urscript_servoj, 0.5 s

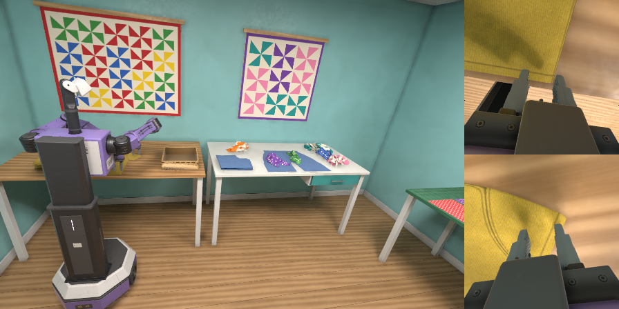R joints 110 35 49 95 -79 -57 74, 595 -188 37, 34 1 -94, 4 -100 0, 38. L joints 104 -9 69 102 78 78 -94, 291 -126 38, 0 1 -100, 4 -100 -1, 38. Torso joints 709. Base. Camera -1315 -672 881, 90 -18 -39, -15 -98 9
servoj([1.9186, 0.6174, 0.8540, 1.6598, -1.3798, -0.9909, 1.2955]) # right
rq_move(151) # right
servoj([1.8128, -0.1507, 1.2101, 1.7755, 1.3658, 1.3531, -1.6419]) # left
rq_move(151) # left
set_torso([0.709])
set_base([0.000, 0.000, 0.0000])

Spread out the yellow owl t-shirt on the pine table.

servoj([1.8995, 0.6065, 0.8451, 1.6459, -1.3995, -0.9671, 1.2968]) # right
servoj([1.7862, -0.1610, 1.1837, 1.7670, 1.3443, 1.3268, -1.6230]) # left
set_base([0.000, 0.000, -0.0001])
